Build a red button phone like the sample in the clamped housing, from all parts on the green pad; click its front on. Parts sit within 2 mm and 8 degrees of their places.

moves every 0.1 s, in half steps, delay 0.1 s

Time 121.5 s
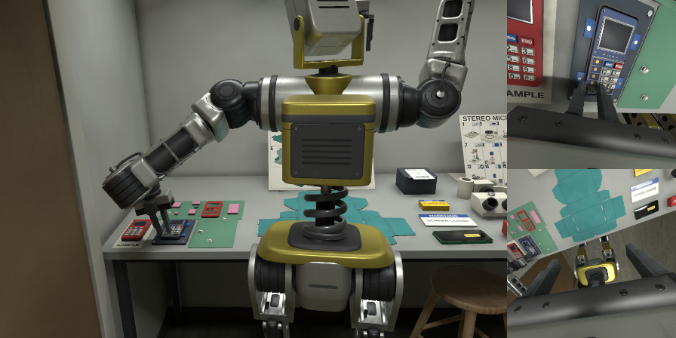C518 R565510541500600500599500484110e618472496 L428641527522598504598478497020e429575455

L506476499500500502500
L524476495499500506500
L548480488498500510500
L578486482497500514500
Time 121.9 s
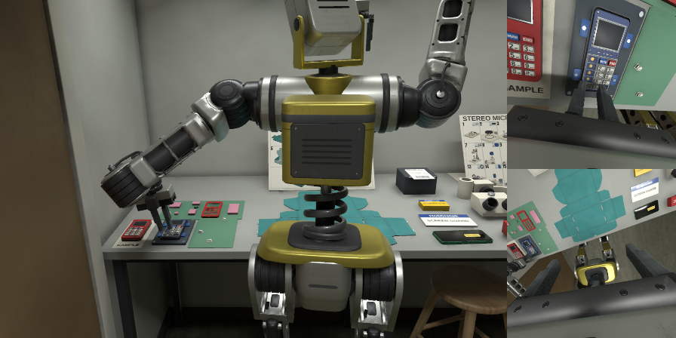C518 R565510542500600500599500484110e618472496 L430637527520598503598480497020e429574454

L599492477497498516500
L608500477498498518500
L599508479499500516500
L577518484497500512500
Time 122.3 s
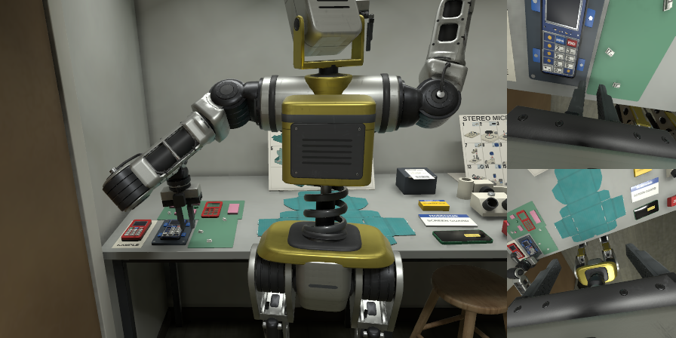C518 R565510541500600500599500484110e618472496 L453635522506600501600494498020e432576452

L552526489498500510500
L528524494
L511518496
L502510498
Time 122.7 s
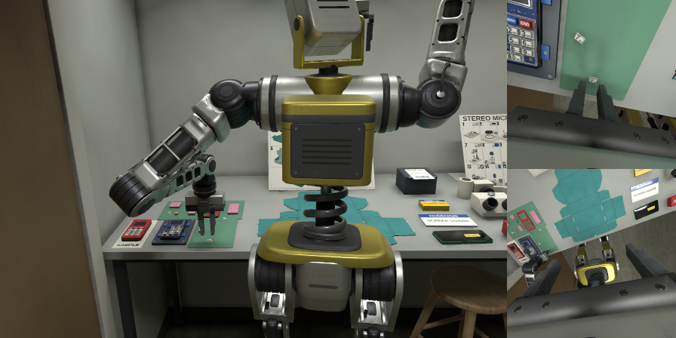C518 R565510542500600500599500484110e618472496 L462639520500600500600500498020e433579454

hold
hold
L500516500500502500500
L500530500500504500500
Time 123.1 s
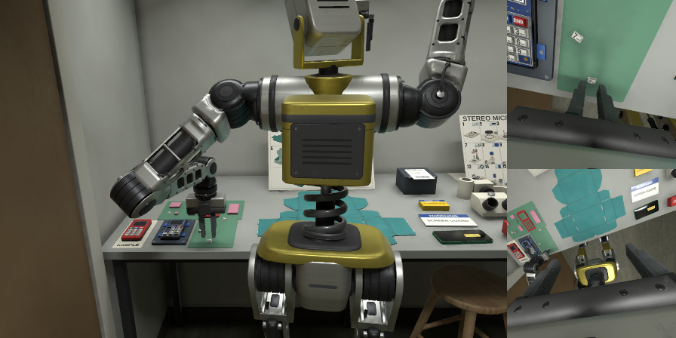C518 R565510541500600500599500484110e618472496 L463641520500600500600500497020e434580454

L500522500500504500500
hold
hold
hold
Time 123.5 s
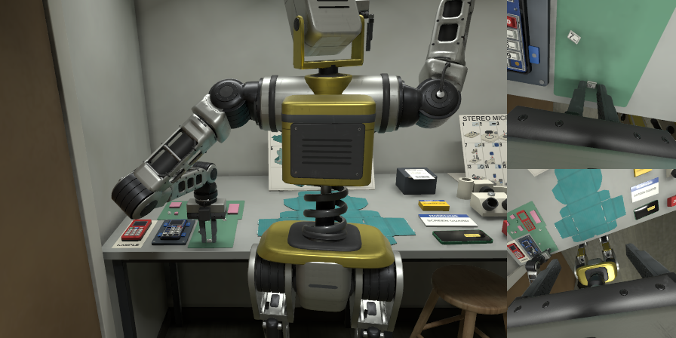C518 R565510541500600500599500484110e618472496 L463645520500600500600500495020e434580454

L500500500500500500497
hold
L500500500500500500497
L500500500500500500497
L500500500500500500497
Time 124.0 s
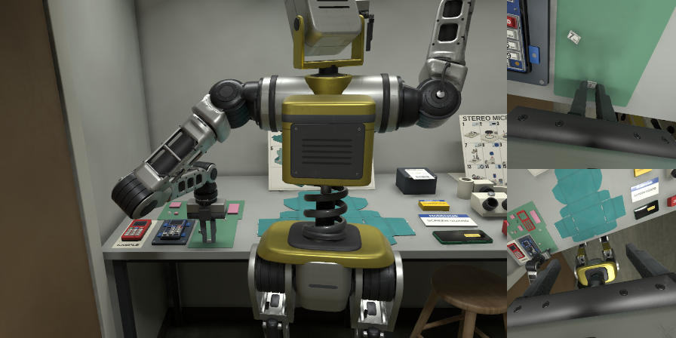C518 R565510541500600500599500484110e618472496 L463645519500600500600500495015e434580454

L500500500500500500497
L500500500500500500497
hold
L500492500
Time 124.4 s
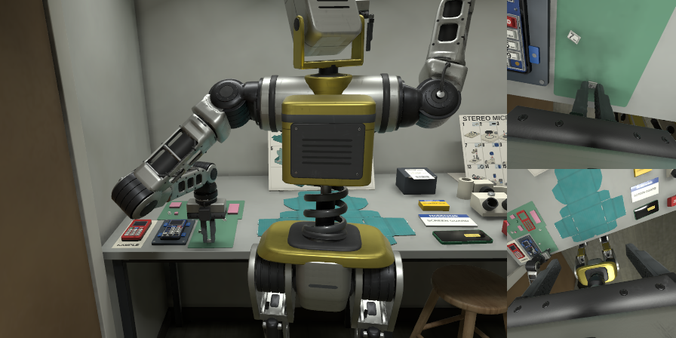C518 R565510541500600500599500484110e618472496 L463645520500600500600500495012e434580454

L500480500
L491466502497500503500
L476454505490500508500
L457460509485498513500
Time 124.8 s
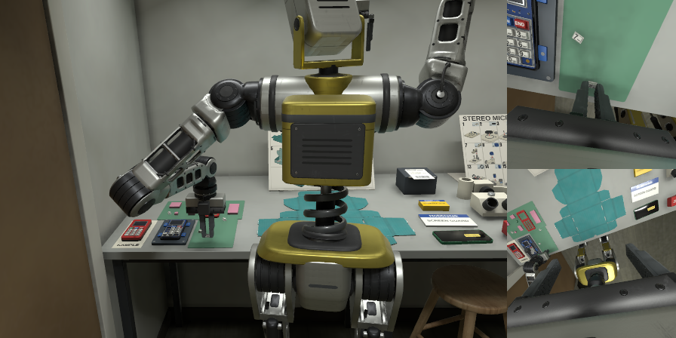C518 R565510541500600500599500484110e618472496 L462639520498600499600501495012e433579454

L436478512482498518500
L423494514481498520500
L419502515481498520500
L430504513482500518500e476478546
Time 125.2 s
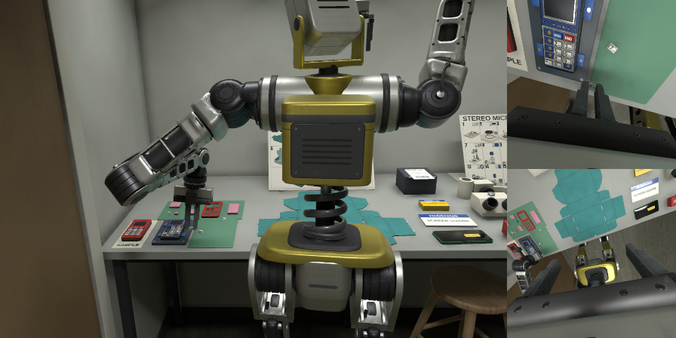C518 R565510542500600500599500484110e618472496 L447635522485598485599514496012e427577463

L448506511484500517500e473470549
L468510507489500512500e479476538
L483512502e490490516
L494510501
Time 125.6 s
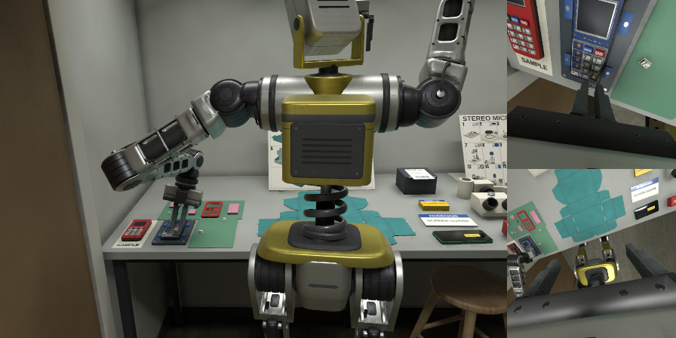C518 R565510542500600500599500484110e618472496 L437637524475594475597524494012e422572473

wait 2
L500500500
hold
L500504500
L500510500
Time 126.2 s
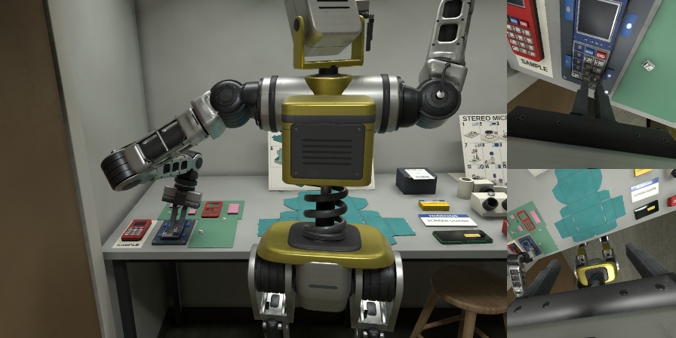C518 R565510541500600500599500484110e618472496 L437638524475594475597524494012e422572473

L500512500
L500508500
L500506502
hold
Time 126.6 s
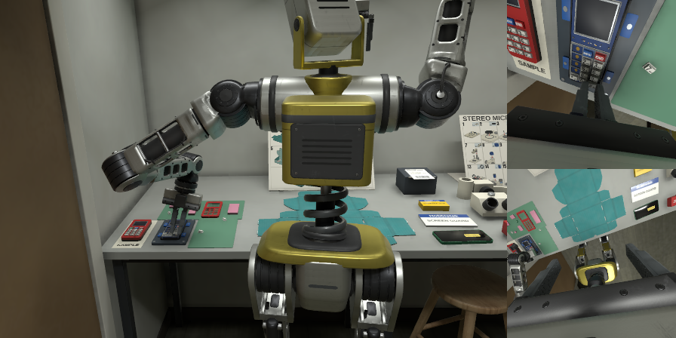C518 R565510541500600500599500484110e618472496 L437640524475594475597524494012e422572473

L502502502504500499500
L502500502511500498500
L500502500515502497500
L500502500519502496500
